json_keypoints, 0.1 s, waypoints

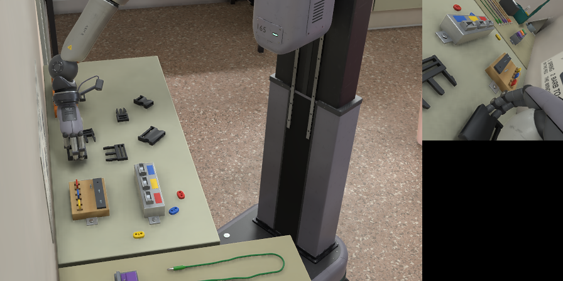R 583 -192 27, 0 0 -100, 52 85 0, 45, tips 13 8 105, 20 65 106, 5 66 105, -8 34 50. Base. Camera 1320 966 1058, -58 -56 -59, -71 70 3
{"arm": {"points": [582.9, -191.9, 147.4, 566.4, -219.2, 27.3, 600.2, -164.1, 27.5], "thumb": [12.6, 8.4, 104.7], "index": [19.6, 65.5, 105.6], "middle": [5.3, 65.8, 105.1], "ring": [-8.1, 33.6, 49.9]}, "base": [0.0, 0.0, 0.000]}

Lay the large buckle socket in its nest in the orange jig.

{"arm": {"points": [544.2, -256.5, 174.4, 531.5, -277.3, 54.3, 557.5, -234.9, 54.5], "thumb": [13.5, 25.9, 102.7], "index": [18.9, 56.5, 104.4], "middle": [5.0, 57.9, 103.2], "ring": [-8.1, 33.6, 49.2]}, "base": [0.1, 0.4, 0.000]}
